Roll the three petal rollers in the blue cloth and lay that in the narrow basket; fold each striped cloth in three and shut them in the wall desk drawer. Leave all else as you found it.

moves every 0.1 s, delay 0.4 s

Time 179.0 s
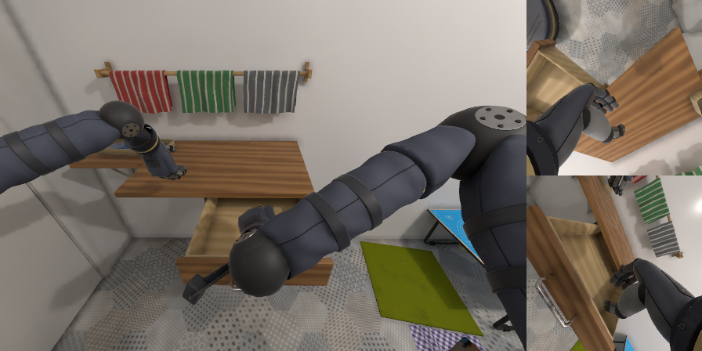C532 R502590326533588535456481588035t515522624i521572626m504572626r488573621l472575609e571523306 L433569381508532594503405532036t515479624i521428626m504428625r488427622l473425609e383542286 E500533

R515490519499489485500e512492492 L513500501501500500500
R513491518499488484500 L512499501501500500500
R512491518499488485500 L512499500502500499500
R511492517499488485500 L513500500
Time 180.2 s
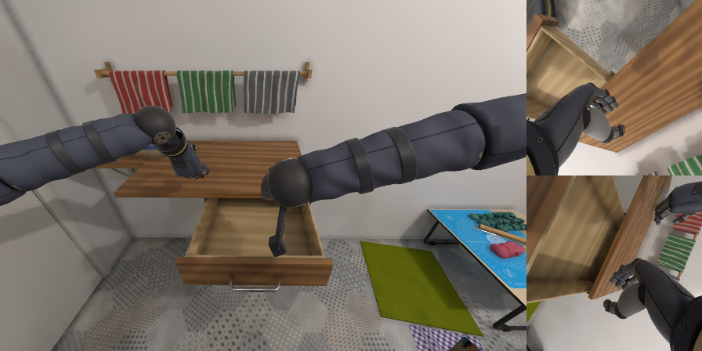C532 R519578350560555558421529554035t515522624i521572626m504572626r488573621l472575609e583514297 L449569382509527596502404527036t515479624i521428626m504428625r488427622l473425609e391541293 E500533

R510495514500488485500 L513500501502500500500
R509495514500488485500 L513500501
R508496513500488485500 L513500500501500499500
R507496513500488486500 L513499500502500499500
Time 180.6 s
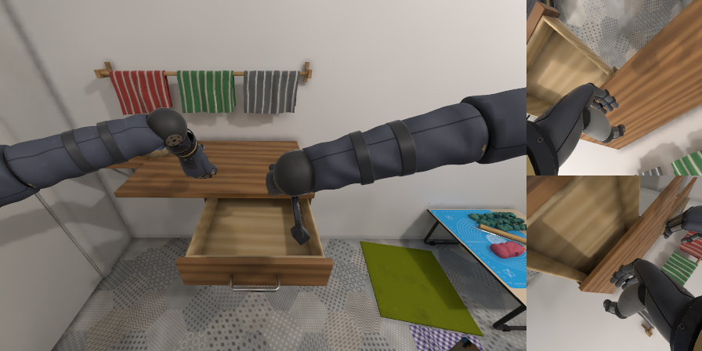C532 R523576356560543568421545541035t515522624i521572626m504572626r488573621l472575609e584512296 L454569382509525596502403525036t515479624i521428626m504428625r488427622l473425609e393541295 E500533

R507497513499487486500 L512499501502500500500
R507497513499487486500 L513499501
R507497512499487486500 L513499501501500500500
R505497511499487486500e500495495 L513499500502500500500
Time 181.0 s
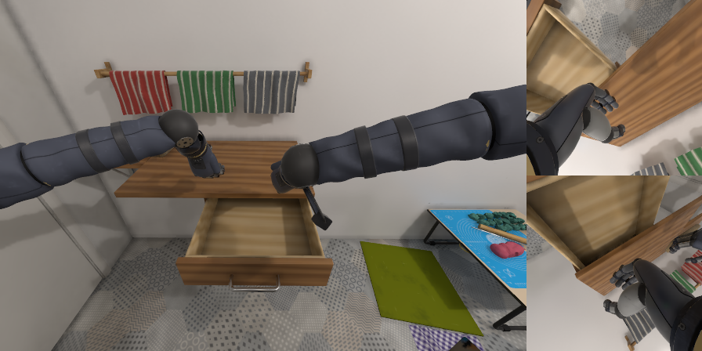C532 R526573363555530578427563527035t515522624i521572626m504572626r488573621l472575609e584511295 L460568383509523597502403523036t515479624i521428626m504428625r488427622l473425609e396540297 E500533

R505497511499487486500e500496496 L513499500e508496504
R504497512499486486500e507505501 L512499500501500500500
R505497512499486487500e510509502 L513499501502500500500
R506498512499487487500 L513501501
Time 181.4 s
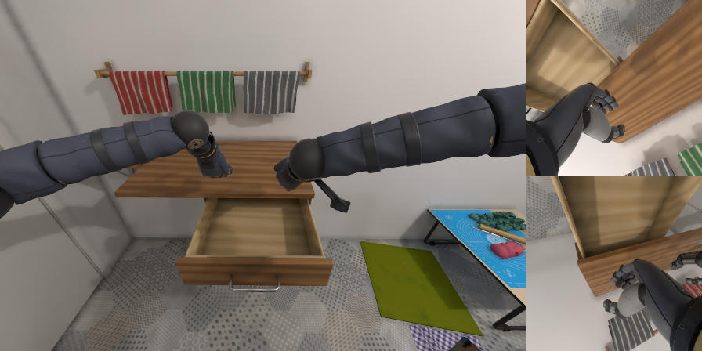C532 R529572369542520588440579511035t515522624i521572626m504572626r488573621l472575609e586509293 L466568383509521597502402520036t515479624i521428626m504428625r488427622l473425609e401540300 E500533

R505497511499487486500 L513500501501500500500
R503496511499486486500e506506502 L512499500502500499500
R504496511498487486500e508510503 L513499500
R506498512498487486500e505506501 L514500501501501500500
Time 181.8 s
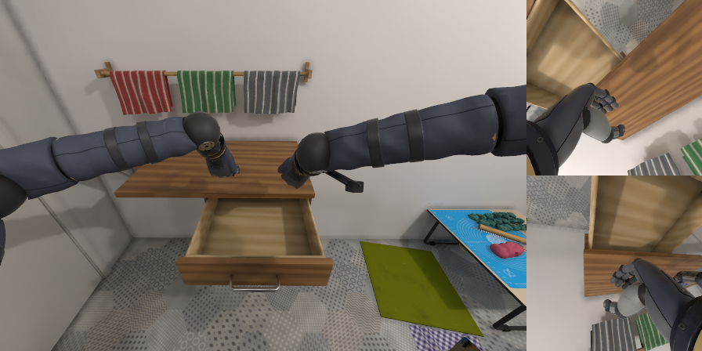C532 R530570375527514595456590499035t515522624i521572626m504572626r488573621l472575609e588511293 L471567383508518598502402518036t515479624i521428626m504428625r488427622l473425609e405539302 E500533

R505497512499487486500e501500499 L513500501501500500500
R504496511499487488500 L511499500502500500500
R502497509499489489500e503504502 L509499500
R503498507499492491500e505508503 L508500501
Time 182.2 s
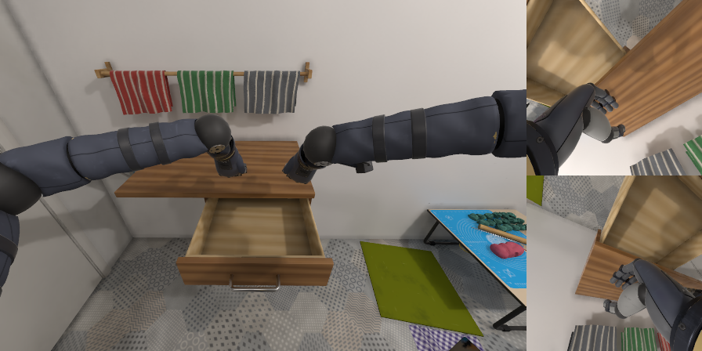C532 R532568380511512599477597491035t515522624i521572626m504572626r488573621l472575609e591513293 L477567384509516598501401516036t515479624i521428626m504428625r488427622l473425609e409539304 E500533

R502499506499494494500e504507503 L506500501
R502499503500497497500e503504501 L503500500501500500500
hold
hold
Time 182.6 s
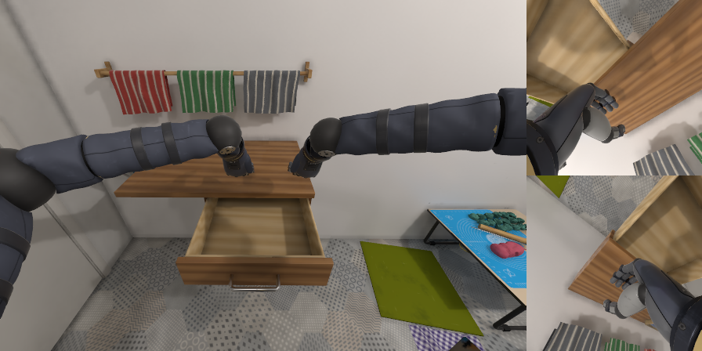C532 R533567384496513599494599487035t515522624i521572626m504572626r488573621l472575609e591514294 L481567384509514599501401514036t515479624i521428626m504428625r488427622l473425609e411538306 E500533

hold
B501500500
B508500500
B521500500
